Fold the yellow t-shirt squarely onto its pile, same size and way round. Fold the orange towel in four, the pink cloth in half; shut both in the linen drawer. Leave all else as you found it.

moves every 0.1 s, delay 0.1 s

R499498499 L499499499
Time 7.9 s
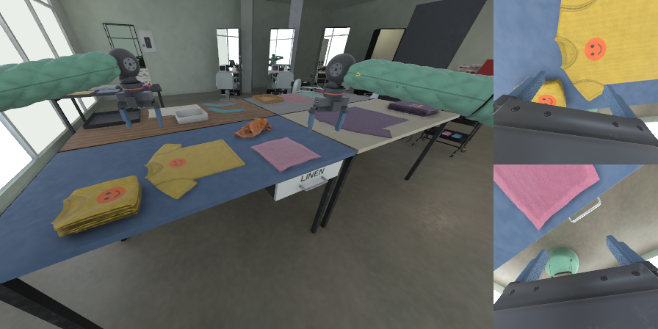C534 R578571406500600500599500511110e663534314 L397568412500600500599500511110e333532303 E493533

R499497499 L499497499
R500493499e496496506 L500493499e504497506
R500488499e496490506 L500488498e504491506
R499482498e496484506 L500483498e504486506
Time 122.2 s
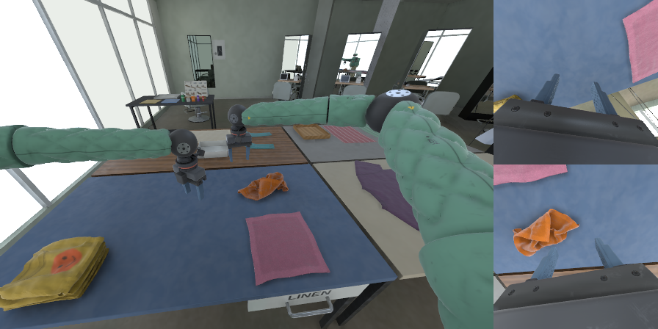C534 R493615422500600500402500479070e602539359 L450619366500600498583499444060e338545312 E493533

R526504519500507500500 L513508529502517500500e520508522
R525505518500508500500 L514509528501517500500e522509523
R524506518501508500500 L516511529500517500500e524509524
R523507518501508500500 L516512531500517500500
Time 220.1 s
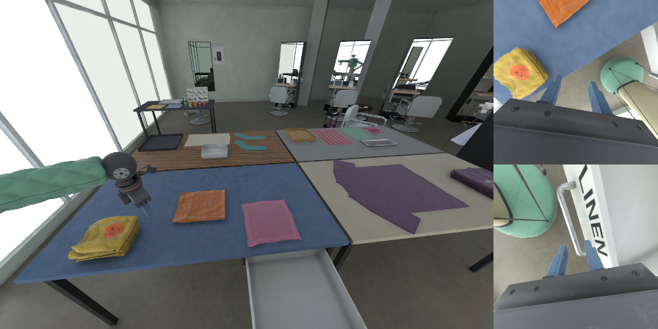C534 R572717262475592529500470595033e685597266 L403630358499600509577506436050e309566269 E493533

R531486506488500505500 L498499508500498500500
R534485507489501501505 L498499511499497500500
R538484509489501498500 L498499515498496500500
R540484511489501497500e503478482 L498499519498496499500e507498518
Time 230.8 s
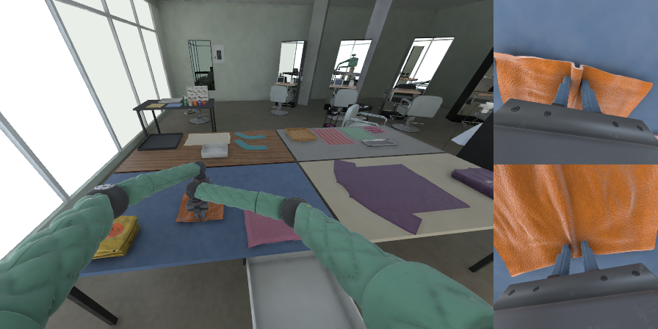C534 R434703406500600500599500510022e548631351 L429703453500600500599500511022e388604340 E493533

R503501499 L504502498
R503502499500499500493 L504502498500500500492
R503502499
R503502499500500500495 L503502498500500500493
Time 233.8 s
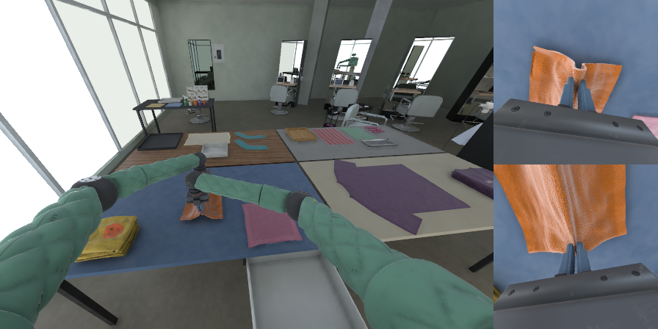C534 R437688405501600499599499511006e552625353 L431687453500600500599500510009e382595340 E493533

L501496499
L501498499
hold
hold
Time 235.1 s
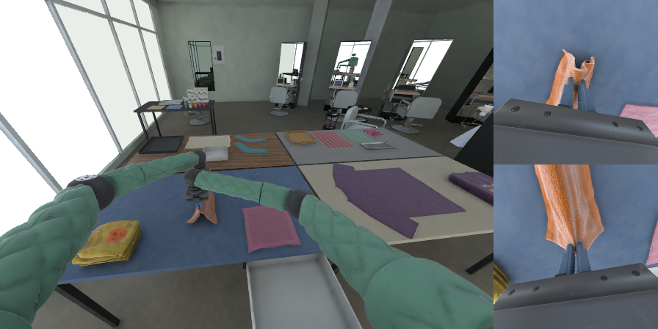C534 R437684405501600500599500511006e553623355 L432684452500600500599500510009e381594340 E493533

R501481499e492482499 L501480499e516488506
R501479499e492482499 L501479499e515488505
R501479499e492482499 L501479499e515489505
R501483498e491484498 L501483498e517491505
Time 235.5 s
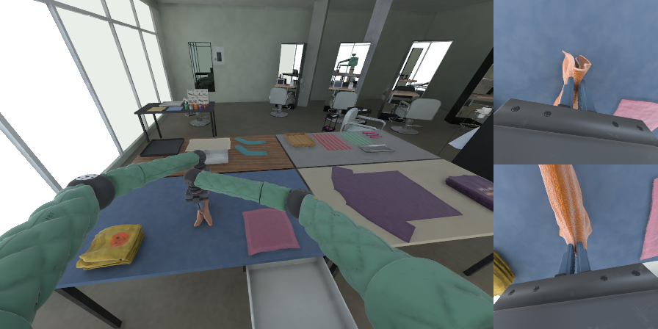C535 R437684405501600499599500511006e553623354 L432684452500600500599500510009e381593339 E493533

R501490498e491488497 L501489498e519495506
Re491494498
hold
hold
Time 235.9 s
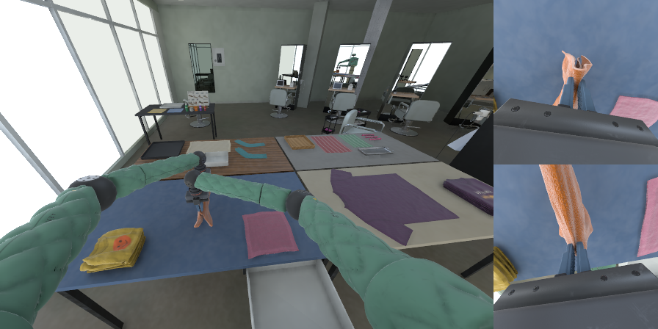C534 R437687405501600499599500511006e553624354 L431686452500600500599500510009e382595340 E493533

hold
hold
hold
hold
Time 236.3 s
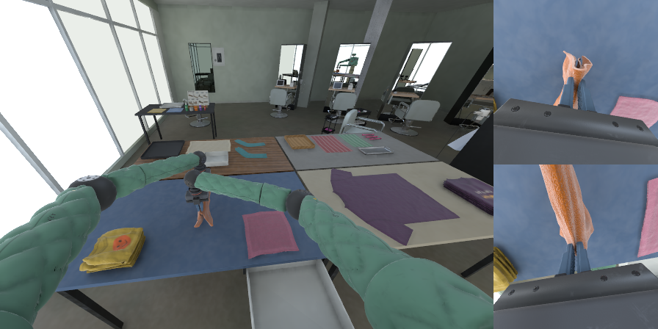C535 R437686405501600499599500511006e553624354 L432686452500600500599500510009e382594339 E493533

hold
hold
hold
hold
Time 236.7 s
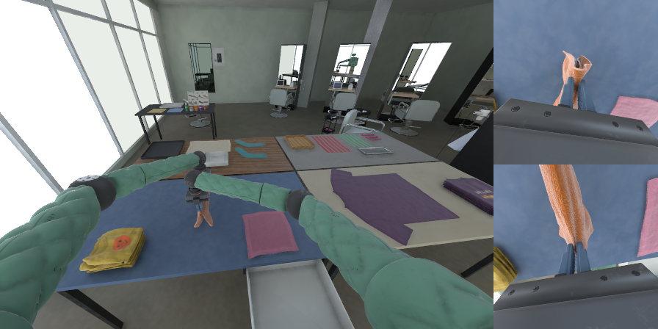C534 R437686405501600499599500511006e553624354 L432686452500600500599500510009e382594339 E493533

hold
hold
hold
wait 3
R504497492500500501500 L504497492500500501500
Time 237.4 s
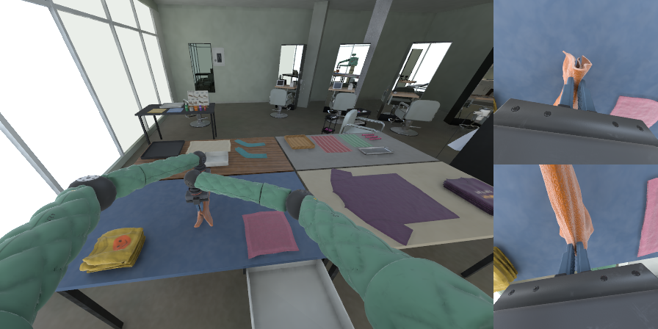C534 R437686405501600499599500511006e553624354 L432686452500600500599500510009e382594339 E493533

R507496484 L507496484
R511496475500501502500 L510495475500500502500
R514495468500501503500 L514495468500500503500
R515496466500500503500 L516495467e496500498
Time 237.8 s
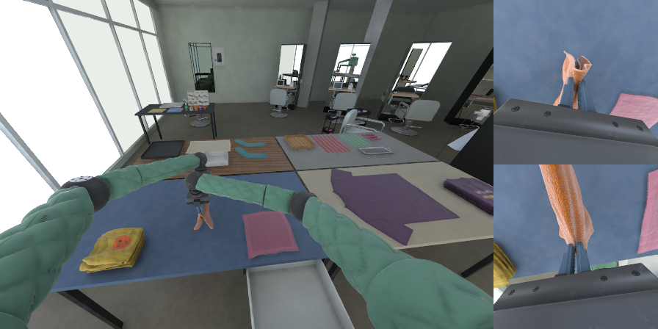C535 R439685398499600500599501510006e559626352 L434685446498600500599502510009e377593337 E493533

R515497466499500503500 L516495467499500502500
R516497467499500503500e520509494 L516496467499500503500
R516498467499500503500e521509494 L517498467499500503500
R516497468e520508493 L516497469499500503500
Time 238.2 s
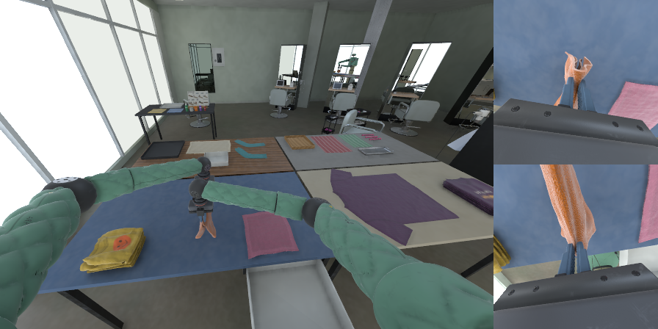C534 R445685384494600500599506510006e570631350 L440684432494600500599506510009e370592334 E493533

R517498467499500502500e520509492 L517497468499500503500
R517498467499500503500 L518498467
R518498468500500503500 L518498467499500502500
R517497468500500503500 L518498469499500503500e505500503
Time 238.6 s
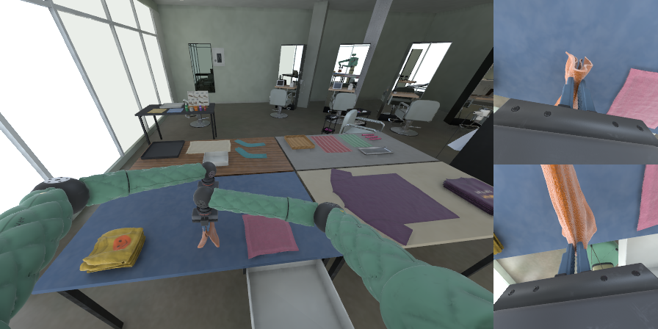C534 R452684371490600499599510510006e581635346 L447684418490600500599510510009e366590332 E493533

R518499468499500503500 L518499469499500503500
R519499469499500503500 L519499469499500503500
R518499469499500503500 L518499470499500504500
R519499469499500503500 L519499469500500504500
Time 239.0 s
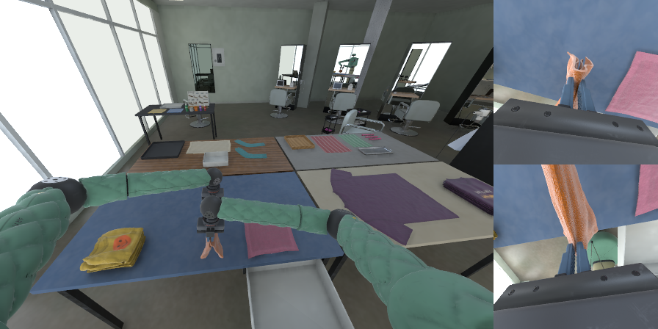C534 R459684357485599499598515510006e591639341 L454684405486599499599514510009e365590332 E493533

R520500469499500504500e525505487 L520499469500500504500e511503506
R520501468499499504500e527504486 L521500468499500504500e514503508
R521501468499500504500e526505484 L522500469499500504500e515505508
R522501467499500504500e527506483 L522501468499500504500e516507508
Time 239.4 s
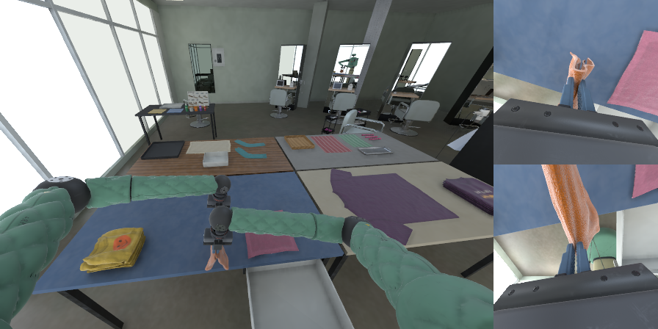C534 R466684346481598499598519510006e602642335 L461684393481598499598519510009e367590334 E493533

R522501468499500504500e527505483 L522501469499500504500e517507508
R522502469499500504500 L522502469499500504500e518507509
R522503469499500504500 L523502469500500504500
R522503470499500503500 L522502471500500504500
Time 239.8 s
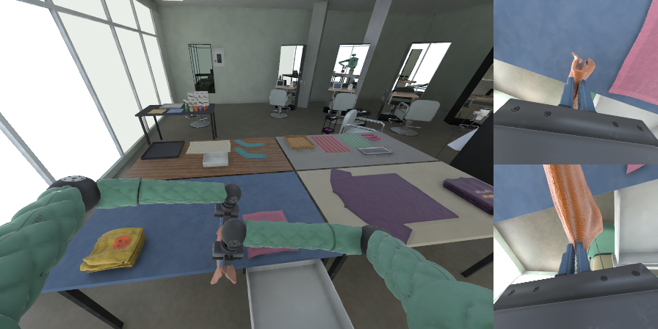C534 R476685330474596498596526509006e615644326 L471685378475597498596525510009e373592337 E493533

R522503470499500503500 L523502471499500504500
R522503472500499504500 L522502472499500504500
R522503473500499504500 L522503473499500504500e524509509
R522503474499500504500 L522503475500500504500e525508509
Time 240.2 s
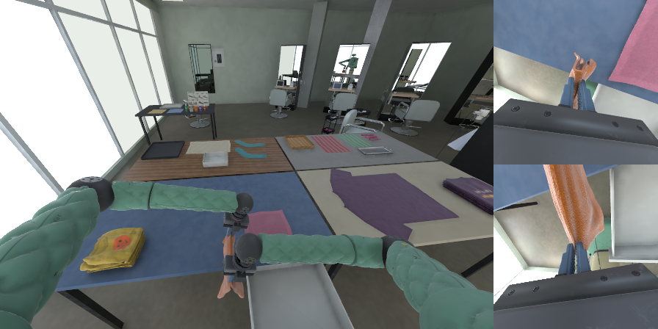C534 R485687318469595497594532510006e627645317 L481687366469595497594531510009e381596340 E493533

R522504476499500504500 L522503476500500504500e526508509
R522504477499500504500 L522504477499500504500e528508509
R522504479499500504500 L521503479499500504500e528509508
R523504479499500504500 L523504480500500504500
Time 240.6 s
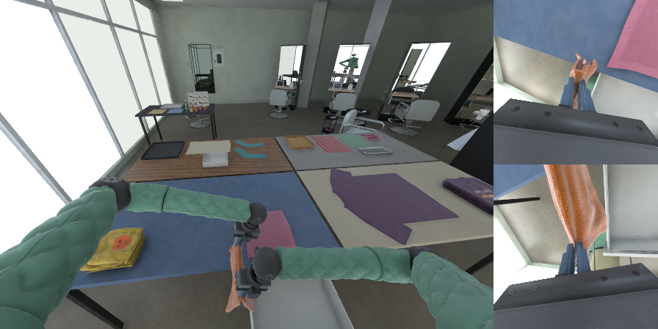C534 R495689308463593496592537509006e640643306 L490689356463593496592537510009e391599344 E493533

R525506479500500504500 L526505480500500504500
R527506480500500505500e533478474 L527506480499500505500
R527507480499500505500e534475475 L527507481499500505500
R527508481499500504500 L527508482499500504500e540506507
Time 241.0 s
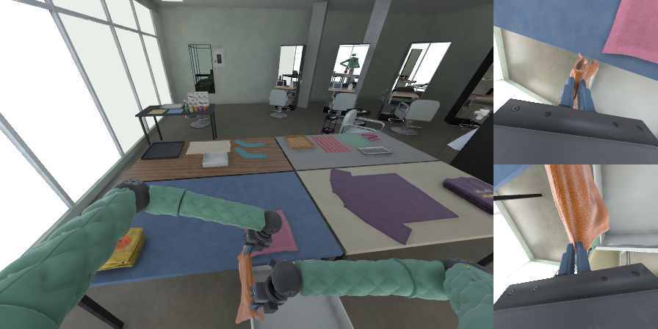C534 R506692300457590496590543509006e654637294 L501692347457590496590543510009e404604347 E493533

R525510483499500504500 L525508484500500504500e543493510
R522510486499500505500 L522509487500500505500e541494508
R518510489500500505500 L518510490499500505500e534505503
R512510493500500503500 L512510493499500504500
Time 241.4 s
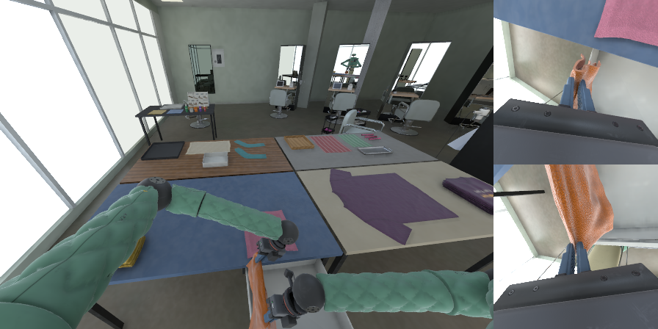C534 R516696293450587495586550509006e666627282 L512696341451587495586550509009e421604350 E493533

R507511496499500503500 L507510496500501503500
R505512497 L505511499
R504513498500499502500 L504513499500500501500
R503514499 L504514499500500502500
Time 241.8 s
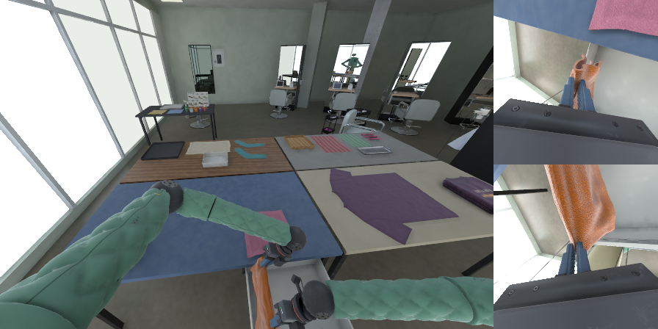C534 R521701291446584495584554508006e669623277 L516701339447584495584554509009e428607350 E493533

R504515498500500501500 L504515498
R503516498 L503515499500500501500
R502517498500500501500 L501516499500500501500
R500518498500500502500 L501518499500500502500e513510496
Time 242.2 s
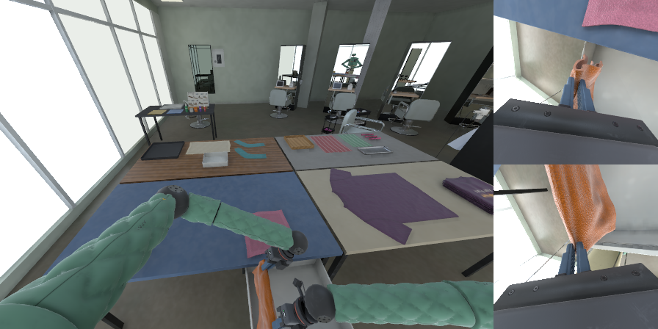C534 R523709291445583495583555508006e670623276 L518708339445583494583556509009e432612348 E493533

R500518499 L501518499e514510496
R500514499499500501500 L500514500e511508497
R500510498 L499510500
R500505498 L499504499500500501500
